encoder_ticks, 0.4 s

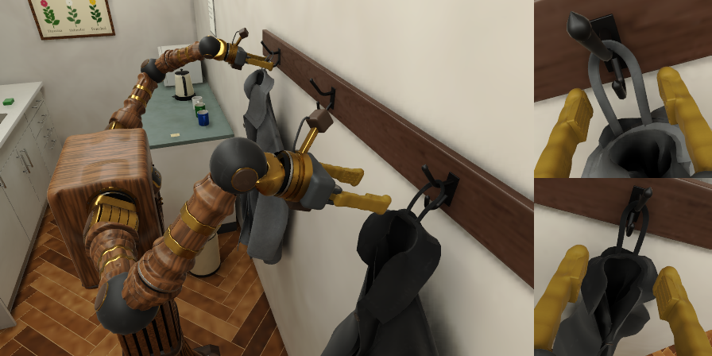R joints 147 75 86 76 -89 -74 0, 483 -573 1692, 93 0 -38, 0 -100 0, 60. L joints 138 54 77 101 69 61 53, 589 282 1648, 95 -3 -32, -3 -100 0, 60. Torso joints 678. Camera 213 -944 2003, 24 80 -55, 96 -30 0
3725,2906,3021,2908,1036,1204,2050,60,3621,2659,2929,3193,2836,2741,2647,60,678

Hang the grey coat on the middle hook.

3725,2906,3021,2908,1036,1203,2050,60,3625,2661,2930,3197,2839,2745,2647,60,678
